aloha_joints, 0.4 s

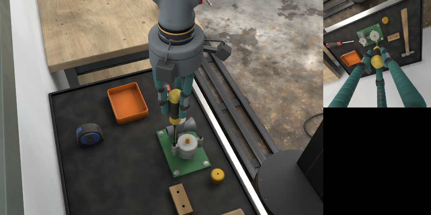R joints -16 18 49 54 -25 91 -53, 688 29 1205, 1 2 -100, -39 92 2, 31. Torso joints 984. Base. Camera 850 457 1775, -18 -60 -78, -95 32 -2
[-0.272, 0.315, 0.864, 0.946, -0.442, 1.580, -0.917, 0.24, 0.984, 0.000, 0.000, 0.000]

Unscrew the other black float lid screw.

[-0.102, 0.086, 0.882, 0.915, -0.465, 1.623, -1.825, 0.01, 0.984, 0.000, 0.000, 0.000]
